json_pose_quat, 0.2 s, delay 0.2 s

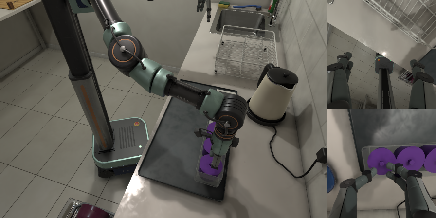R 386 -720 113, 0 0 -100, 50 87 0, 19, tips 0 -19 145, 12 18 147, -12 18 147. L 618 89 259, 0 0 -100, 0 -100 0, 126, tips 0 75 145, 12 -74 147, -12 -74 147. Base. Camera 146 -1021 726, 14 67 -73, 98 -21 0
{"right": {"position": [0.386, -0.720, 0.113], "rotation": [0.001, 0.259, 0.966, 0.001], "gripper": 0.019, "thumb": [0.000, -0.019, 0.145], "index": [0.012, 0.018, 0.147], "middle": [-0.012, 0.018, 0.147]}, "left": {"position": [0.618, 0.089, 0.259], "rotation": [0.001, -1.000, 0.000, 0.001], "gripper": 0.126, "thumb": [0.000, 0.075, 0.145], "index": [0.012, -0.074, 0.147], "middle": [-0.012, -0.074, 0.147]}, "base": [0.000, 0.000, 0.000]}

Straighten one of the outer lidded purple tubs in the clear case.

{"right": {"position": [0.387, -0.719, 0.104], "gripper": 0.020, "thumb": [0.000, -0.018, 0.145]}, "left": {"position": [0.618, 0.088, 0.259]}}
